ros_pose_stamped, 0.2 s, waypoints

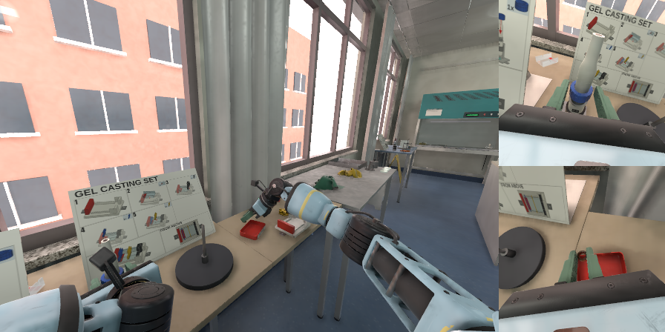R 705 -510 942, 62 32 -71, 46 -89 0, 18. L 626 -63 1009, 95 10 -29, 10 -99 -1, 47. Base. Camera 194 -63 1330, 72 -66 -24, -68 -74 0
right_pose: {position: {x: 0.7051, y: -0.5099, z: 0.9421}, orientation: {x: -0.899, y: -0.220, z: -0.368, w: 0.088}}
right_gripper: {position: 0.0178}
left_pose: {position: {x: 0.6257, y: -0.0627, z: 1.0086}, orientation: {x: -0.801, y: -0.039, z: -0.596, w: 0.034}}
left_gripper: {position: 0.0475}
base: {forward: 0.0000, left: 0.0000, turn_left: 0.000}

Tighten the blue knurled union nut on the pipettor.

right_pose: {position: {x: 0.7050, y: -0.5100, z: 0.9426}, orientation: {x: -0.899, y: -0.220, z: -0.369, w: 0.088}}
right_gripper: {position: 0.0003}
left_pose: {position: {x: 0.6247, y: -0.0637, z: 1.0033}, orientation: {x: -0.787, y: -0.038, z: -0.615, w: 0.036}}
left_gripper: {position: 0.0415}
